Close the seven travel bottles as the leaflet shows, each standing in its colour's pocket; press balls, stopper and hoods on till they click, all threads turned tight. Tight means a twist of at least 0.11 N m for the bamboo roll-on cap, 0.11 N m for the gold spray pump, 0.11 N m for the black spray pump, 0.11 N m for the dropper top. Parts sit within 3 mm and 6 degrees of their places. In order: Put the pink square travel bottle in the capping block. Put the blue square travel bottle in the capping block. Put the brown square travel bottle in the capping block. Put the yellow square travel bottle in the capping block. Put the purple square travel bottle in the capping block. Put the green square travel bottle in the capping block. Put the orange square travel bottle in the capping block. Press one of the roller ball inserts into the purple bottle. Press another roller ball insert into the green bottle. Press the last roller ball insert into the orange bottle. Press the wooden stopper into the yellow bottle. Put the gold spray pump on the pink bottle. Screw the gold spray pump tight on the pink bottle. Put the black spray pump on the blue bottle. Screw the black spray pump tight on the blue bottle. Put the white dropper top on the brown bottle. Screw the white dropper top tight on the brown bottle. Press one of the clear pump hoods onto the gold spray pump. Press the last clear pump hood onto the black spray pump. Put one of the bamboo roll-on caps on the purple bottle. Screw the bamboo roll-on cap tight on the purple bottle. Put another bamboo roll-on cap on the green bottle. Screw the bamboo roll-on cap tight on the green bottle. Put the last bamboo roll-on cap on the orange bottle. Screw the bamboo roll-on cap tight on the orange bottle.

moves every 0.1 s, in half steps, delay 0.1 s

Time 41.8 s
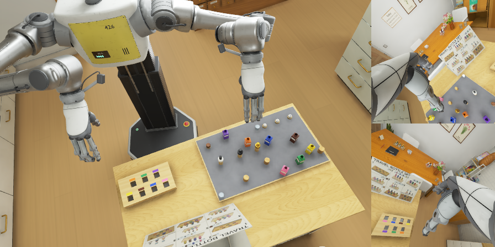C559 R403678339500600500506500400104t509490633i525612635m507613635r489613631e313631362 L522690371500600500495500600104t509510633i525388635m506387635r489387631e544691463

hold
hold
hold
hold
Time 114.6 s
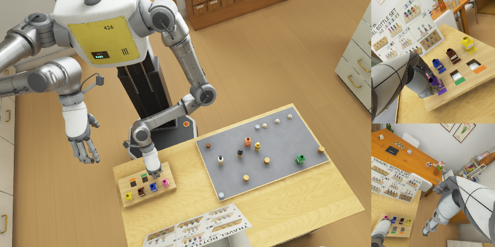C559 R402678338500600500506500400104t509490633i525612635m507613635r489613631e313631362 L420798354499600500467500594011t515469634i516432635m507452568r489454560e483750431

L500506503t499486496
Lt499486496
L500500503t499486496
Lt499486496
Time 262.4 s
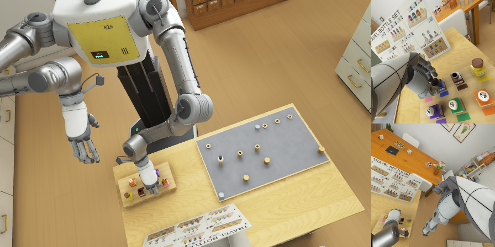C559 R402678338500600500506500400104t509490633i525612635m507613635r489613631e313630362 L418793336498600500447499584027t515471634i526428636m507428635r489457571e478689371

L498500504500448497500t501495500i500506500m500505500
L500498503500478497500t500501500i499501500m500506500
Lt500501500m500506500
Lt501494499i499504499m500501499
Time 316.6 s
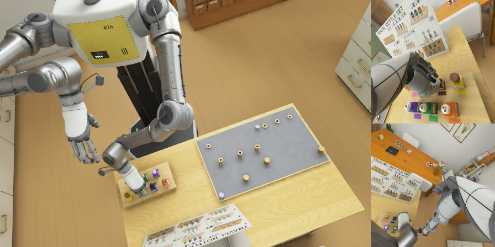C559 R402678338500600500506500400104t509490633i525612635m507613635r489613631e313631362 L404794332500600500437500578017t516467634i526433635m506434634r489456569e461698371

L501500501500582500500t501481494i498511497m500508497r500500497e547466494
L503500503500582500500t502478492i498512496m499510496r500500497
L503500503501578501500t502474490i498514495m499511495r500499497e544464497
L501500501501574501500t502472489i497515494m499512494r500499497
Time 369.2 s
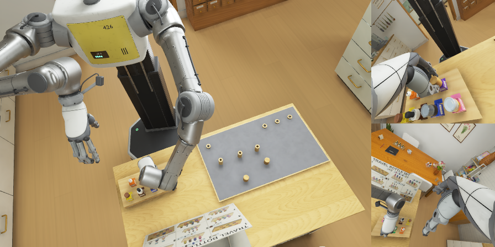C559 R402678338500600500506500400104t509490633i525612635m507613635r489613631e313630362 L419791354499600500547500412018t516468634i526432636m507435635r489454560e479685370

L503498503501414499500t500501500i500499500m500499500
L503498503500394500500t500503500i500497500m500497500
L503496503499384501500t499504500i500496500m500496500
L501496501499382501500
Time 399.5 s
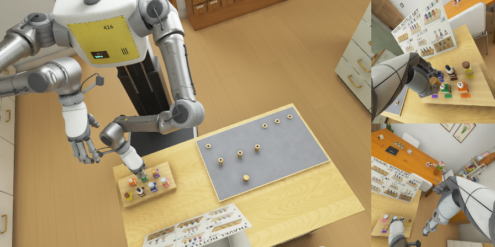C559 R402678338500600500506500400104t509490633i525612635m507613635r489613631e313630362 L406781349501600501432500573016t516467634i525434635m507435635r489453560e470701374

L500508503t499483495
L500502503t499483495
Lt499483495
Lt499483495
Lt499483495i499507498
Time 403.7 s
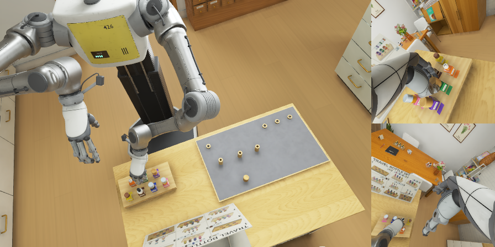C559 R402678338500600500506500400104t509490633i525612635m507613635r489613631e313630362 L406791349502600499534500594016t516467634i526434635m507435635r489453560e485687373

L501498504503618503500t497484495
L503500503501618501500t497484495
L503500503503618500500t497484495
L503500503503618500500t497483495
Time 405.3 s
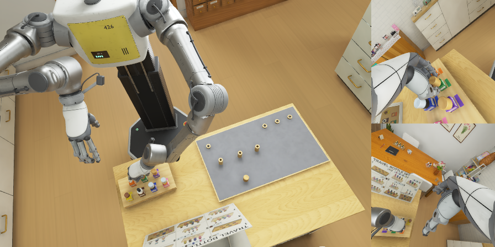C559 R402678338500600500505500400104t509490633i525612635m507613635r489613631e313630362 L406791349501600500593499536028t515472634i526428635m507429635r489453560e490680373

L500498503497382500500m500499500r500502505e469534496
L501500504499382499500r500501506e458546496
L501498504497382497500r500501506
L500500506497384497500t500501500r500501505e439570502
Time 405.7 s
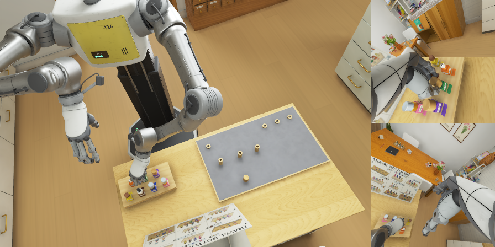C559 R402678338500600500506500400104t509490633i525612635m507613635r489613631e313630362 L406791348499600501535499594027t515471634i526428635m507428635r489455565e485685372

L498498504499382496500r500502504
L497498503499392496500t500498501i500503500m500504500r500501503e432568509
L497498506499406496500t501497501i500505500m500505500
L498498504499434496500t501496500m500505500
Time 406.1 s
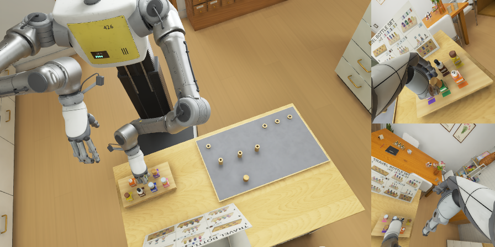C559 R402678338500600500506500400104t509490633i525612635m507613635r489613631e313630362 L406791349499600501456498590027t515471634i526428635m507428636r489457571e474699374

L500498506500468497500t501494500i500505500m500506500e473518503
L500498503t500499500i499500500m500505500
Lt500498499i499501499m500501499
Lt501491498i499504499m500503498r500500499
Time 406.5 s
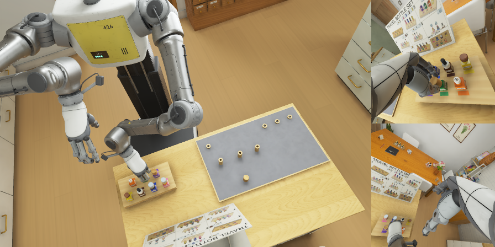C559 R402678338500600500506500400104t509490633i525612635m507613635r489613631e313630362 L406790349500600501432499573019t515469635i526432636m507434636r489457571e469704375

L499498501500516500500t501488497i499505499r500500497
L499498501500544500500t501488497i499506499m500504498
L501500501499576501500t501489497i499507498m499505498r500500497e540454487
L501500501499600501500t501487496i499509497m499506497r500500497
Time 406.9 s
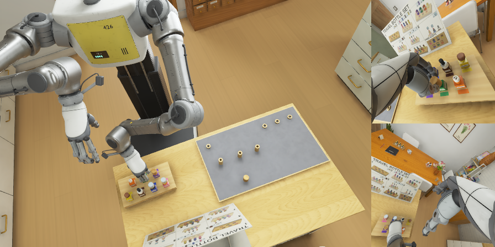C559 R402678338500600500506500400104t509490633i525612635m507613635r489613631e313630362 L406791349501600501442500582017t516466634i526432636m507435635r489457569e470702375

L501500501500612500500t501486496r500500497e557428488
L501500501500618500500t501484495i499510497m500506498r500500497
L500498503501618501500t501484495r500499497e555432497
L500498503503618503500t501484495m500505498r500499497
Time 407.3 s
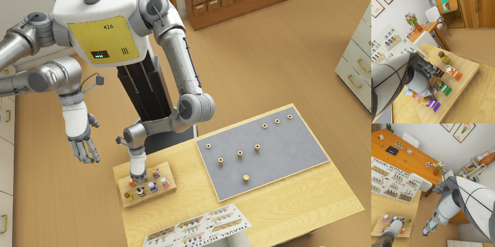C559 R402678338500600500506500400104t509490633i525612635m507613635r489613631e313630362 L406791349502600499514500599016t516466634i526433635m506436634r489457565e481689372

L500498503503618503500t501484495r500499497e539458504
L501500504501618501500t500484495r500499498
L503500503501618501500t500485495r500499499
L504500502503618500500t500485495r500498499
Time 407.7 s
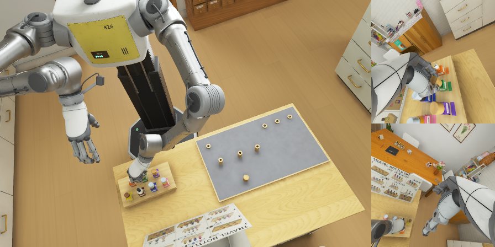C559 R402678338500600500506500400104t509490633i525612635m507613635r489613631e313630362 L405791349501600498583500556015t516466634i527432635m506436634r489455561e488680372

L504500502503618500500t500485495
L501500501503616500500t500484495
L500500503503608500500t500492498i499505498m500502499
L500500503503594500500t500501500i500501500m500501500r500501500
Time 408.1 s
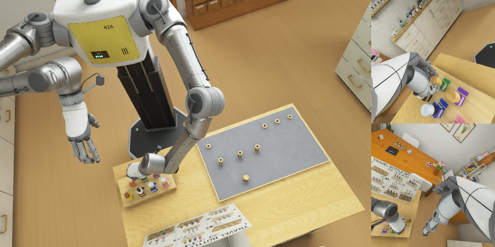C559 R402678338500600500505500400104t509490633i525612635m507613635r489613631e313630362 L406791349500600498597499476015t516466634i527432635m506436634r489453560e486684372

L500500503501550499500i500499500m500499500
L500500503501486499500
L500500503501434499500t500500499i500499500m500498500
L501498504500402500500t500501500i500499500
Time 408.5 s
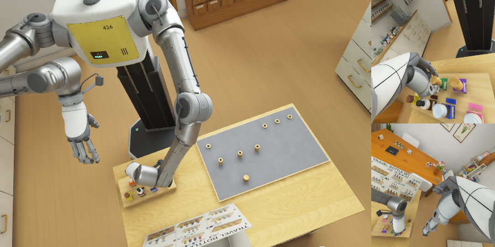C559 R401678338500600500506500400104t509490633i525612635m507613635r489613631e313630362 L406791349500600499583500445019t516468634i527431636m506435634r489454560e479686370

L501496504500386500500t499504500i500496500m500496500
L500496503499382501500
L496496501499382501500t500502500i500498500
L496496501499382501500t500499500
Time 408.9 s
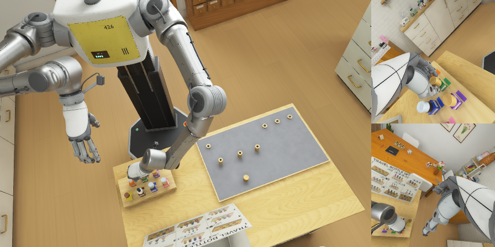C559 R402678338500600500506500400104t509490633i525612635m507613635r489613631e313630362 L406791349501600500599499516026t515471634i527427636m506431634r489454560e489682373

L496498501499382501500t500499500m500498500r500501503
L500498503497382500500i499500500m500497500r500501506
L503500503499382499500m500498501r500501506e458546496
L501498504497382497500r500501505
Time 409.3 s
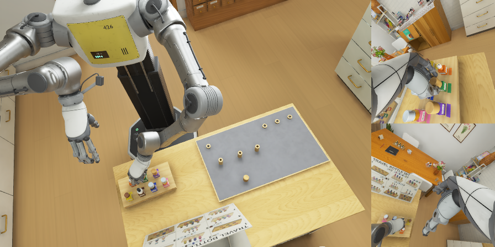C559 R402678338500600500505500400104t509490633i525612635m507613635r489613631e313630362 L406791348500600501554499584027t515471634i527427636m506429634r489455563e485682371

L498498504497382497500e438566501
L498500504499382496500
L498500504499390496500t500497501i500504500m500503500r500501503e435566509
L498498507500406497500t501496501i500506500m500505500
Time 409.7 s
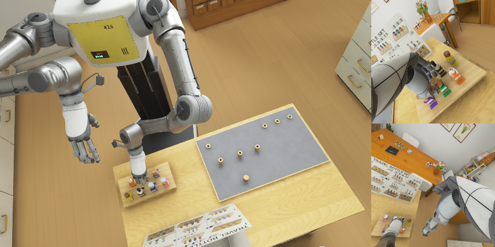C559 R402678338500600500506500400104t509490633i525612635m507613635r489613631e313630362 L406791348499600501474499596027t515471634i526427636m506428635r489456568e475694372

L498498504500436497500t501495500i500506500m500505500r500500502
L500498503499468496500t501494500i500506500m500505500
L500498503t500498500i499501500m500505500
Lt501495499i499503499m500502499
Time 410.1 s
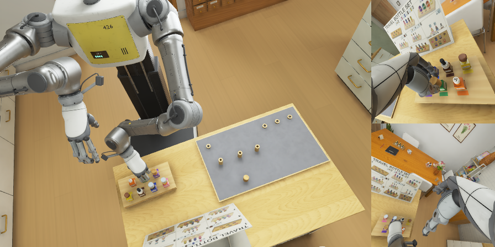C559 R402678338500600500506500400104t509490633i525612635m507613635r489613631e313630362 L406791349500600501432499573019t515468635i526433636m506433636r489457571e468703374

L500500503500500500500t501488496i499506498m500504497r500500498
L500500503500510500500t502485495i499507498m500505497r500500497e503488494
L500498500500538500500t501486496r500500497e517472489
L500498500500570500500t501487496i499508498r500500497
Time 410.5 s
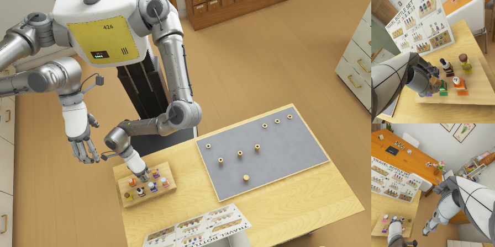C559 R402678338500600500506500400104t509490633i525612635m507613635r489613631e313630362 L406791349501600501433500575017t516467634i526433636m506434635r489457569e468702374

L501500501500596500500t501486496m500506498r500500497e548442487
L501498501500610500500t501484495i498509497m500507497r500500497
L501498501501618501500t501483495i498510497r500499497e560430493
L500500503501618501500t501482495r500499497e558434498
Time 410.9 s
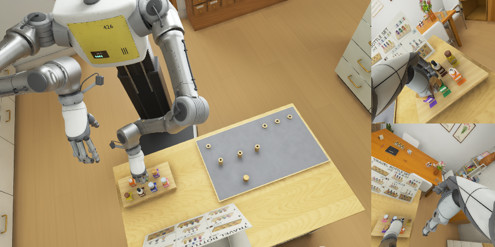C559 R402678338500600500506500400104t509490633i525612635m507613635r489613631e313630362 L406791349502600500488500599016t516466634i526433636m507434635r489456565e476692371

L500500503501618501500t501482495m500507497r500499497e551444502
L500498503503618503500t501482495
L501500504503620503500t501482494r500499498
L503500503501620501500t501482494
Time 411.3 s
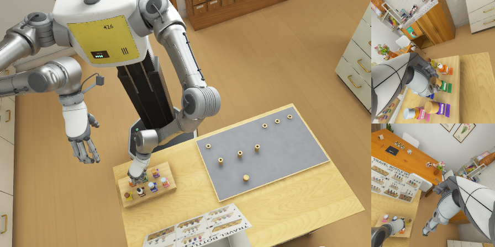C559 R402678338500600500506500400104t509490633i525612635m507613635r489613631e313630362 L405791349502600499566500575016t516466634i526433636m507435635r489455562e485680371

L506500503501618501500t501482494r500498499
L504500502503616500500t501482494
L503500503503616500500t501482494e463544496
L500500503503612500500t501489497i499506498m500505498
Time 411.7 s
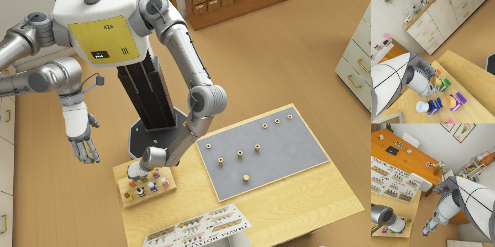C559 R402678338500600500505500400104t509490633i525612635m507613635r489613631e313630362 L406791349501600498600499501016t516466634i526433636m507434635r489453560e489683373

L500500503503596500500t500498500i500501500m500501500r500501500
L499500501503562500500t500501500i500499500m500499500
L499500501501500499500
L500500503501444499500t500500499i500499500m500499500
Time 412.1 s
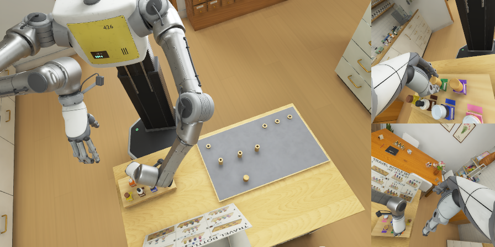C559 R402678338500600500506500400104t509490633i525612635m507613635r489613631e313630362 L406791349499600499580500440019t515468635i527432636m507434635r489454560e478688371

L503498503500406500500t500501500i500499500m500499500
L503496503500388500500t499503500i500496500m500496500
L500496503499382501500t499505500i499495500m500494500r500501504
L496496501499382501500t500503500m500496500r500503507
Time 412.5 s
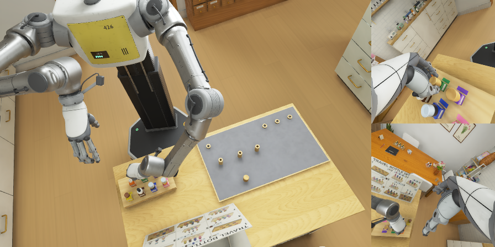C559 R402678338500600500506500400104t509490633i525612635m507613635r489613631e313630362 L406791349501600500600499491023t515470634i527430636m507431635r489454560e488685373

L494496503499382501500t500500499i499499499r500503507
L496496501499382501500t500499500r500501506
L500498503497382500500t500499500r500500504
L503500503497382497500
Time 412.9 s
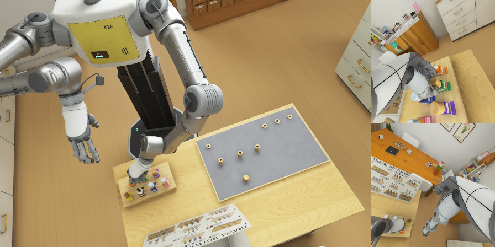C559 R402678338500600500505500400104t509490633i525612635m507613635r489613631e313630362 L405791349500600501573500568028t515472634i525427635m507427635r489457568e486678371

L504500504497382497500e448554497
L501498504499382496500r500500501
L498498504499382496500e435566504
L497498506500388497500t500497500i500502500m500503500
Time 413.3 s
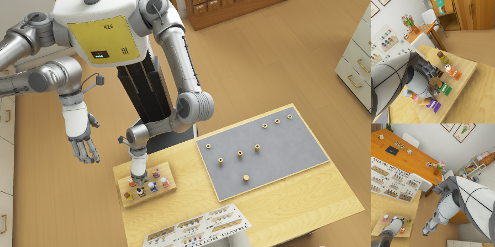C559 R402678338500600500506500400104t509490633i525612635m507613635r489613631e313630362 L406791348499600501498499600028t515472634i525427635m507427635r489457571e477688370

L497498506497404497500t501495500i500504500m500505500e443558510
L500498506499428496500m500505500
L498498504499462496500t501496500i500504500m500505500
L500498503500486497500t500501500i500504500m500505500
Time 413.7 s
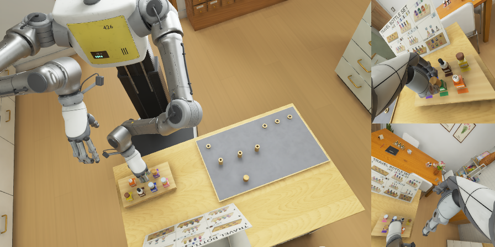C559 R402678338500600500506500400104t509490633i525612635m507613635r489613631e313631362 L406791349500600501436499577021t516468634i526430635m507431635r489457571e468699372

Lt500496499i500501500m500502499
Lt501488497i499503499m500504498r500499497
L500500503500508500500t502481494i499505498m499506497r500500497
L499500501500534500500t502483495i499507498m499507497r500500497
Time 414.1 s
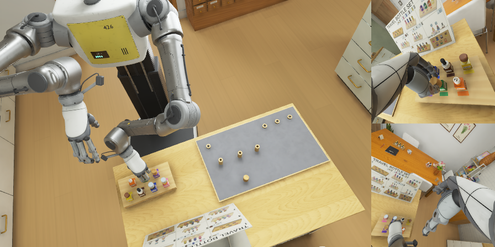C559 R402678338500600500506500400104t509490633i525612635m507613635r489613631e313630362 L406791349501600501431500573019t516467634i526432635m507433635r489457571e466701373

L500498500499564501500t501484495i499509497m499508497r500500497e527460488
L501500501499590501500t501485496i498510497m500508497r500500497
L501500501500608500500t501485495r500500497e553436489
L503500503500616500500t501484495m500507497r500499497e555432492
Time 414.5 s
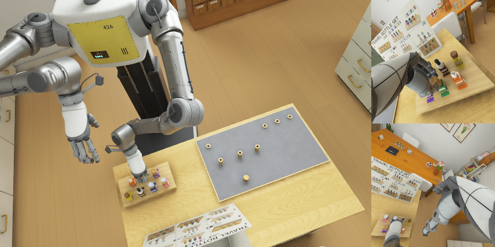C559 R402678338500600500506500400104t509490633i525612635m507613635r489613631e313630362 L406791349501600500465500594016t516465634i526431635m506435635r489456566e471694371

L501500504501618501500t501484495r500499497
L500500503503620503500t501484495r500499497e575464515
L500500503503618503500t501484495
L503500503501618501500t501484495r500499498
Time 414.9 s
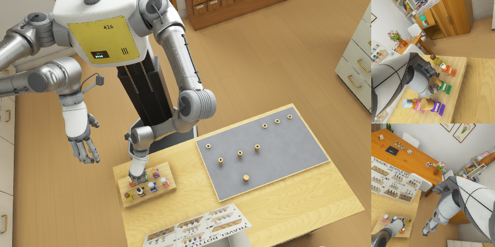C559 R402678338500600500506500400104t509490633i525612635m507613635r489613631e313630362 L405791349502600499546500589016t516465634i525432635m506435635r489455562e483682371

L503500503501618501500t501484495
L503500503501618501500t500484495r500498499
L503502503503618500500t500484495e500542511
L503502503503618500500t500484495
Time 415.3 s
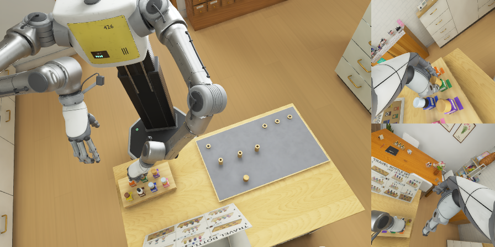C559 R402678338500600500506500400104t509490633i525612635m507613635r489613631e313630362 L406791349501600498597499525016t516465634i525432635m506435635r489454560e489681373

L503502503503612500500t500489497i499507498m500504498
L500502503503598500500t500497499i500502499m500501499
L500502503503572500500t500501500i500499500m500499500
L500500503501512499500
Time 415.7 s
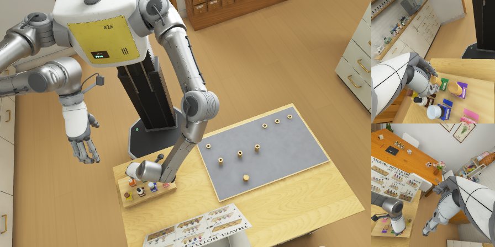C559 R402678338500600500505500400104t509490633i525612635m507613635r489613631e313630362 L406791349499600498586500450017t516466634i525431635m506434635r489453560e481688372

L500500503501452499500i500499500m500499500
L501498504501412499500t500501500i500499500m500499500
L503498503500392500500t500503500i500497500m500497500
L500496503499384501500
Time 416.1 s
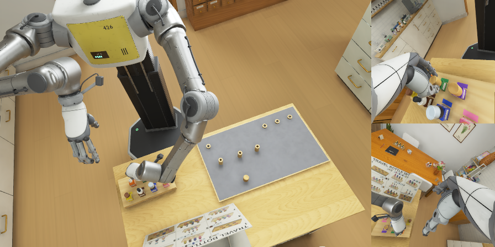C559 R402678338500600500506500400104t509490633i525612635m507613635r489613631e313630362 L406792349501600499594499467020t516468634i526429635m506433635r489453560e485687373

L496496501499382501500i500499500
L494496500499382501500i500501500e482466484
L496496501499380501500i500501500m500498500r500502504
L501498504497382500500r500502505
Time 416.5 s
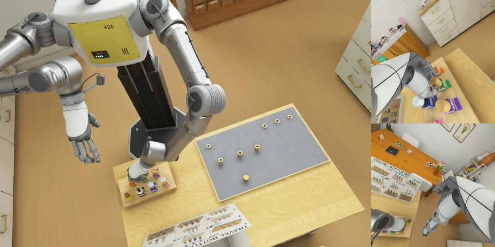C559 R402678338500600500505500400104t509490633i525612635m507613635r489613631e313630362 L405791349500600500588499548025t515470634i525428635m506430635r489453560e488679372

L504498504496382498500r500502505
L504500504499382499500r500501503
L501500504500382497500
L498500504499382496500m501499500e439576508
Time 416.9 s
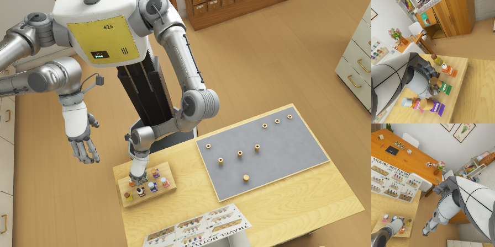C559 R402678338500600500506500400104t509490633i525612635m507613635r489613631e313630362 L406791349499600501523499597026t515470634i525428635m506428635r489456566e482687372

L497500506499386496500t500499500i500501500m501501500r500501505e432572509
L497498506499400496500t501496500i500504500m501504500
L500498506499420496500i500504500e452550513
L501498504499454496500t501496500i500505500m500504500
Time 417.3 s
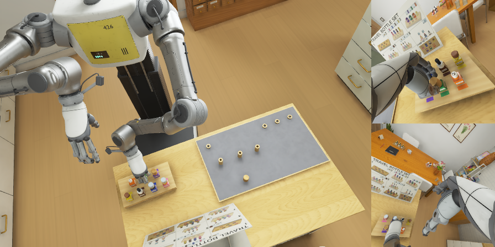C559 R402678338500600500506500400104t509490633i525612635m507613635r489613631e313630362 L406791349499600501448498585023t515469634i526430635m507430635r489457570e472701374

Lt500501500i500499500m500504500
Li500499500m500504500
Lt500495499i500503499m500501500
L499500501500506500500t501489498i499506499m499501499r500500497
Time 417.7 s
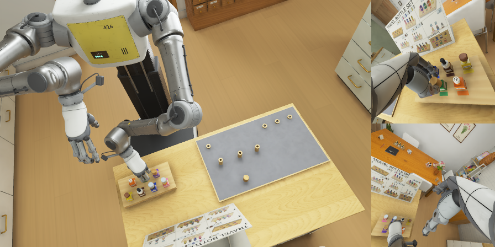C559 R402678338500600500506500400104t509490633i525612635m507613635r489613631e313630362 L406791349501600501432500573021t515469634i526431635m507434635r489457571e468704375

L499500501500532500500t501490498
L501500501500564500500t501491498i499505499m500503499r500500497e533460488
L501500501499592501500t501490497i499507498m500504498r500500497
L501500501500608503500t501488497i499508498m500504498r500500497e558430486
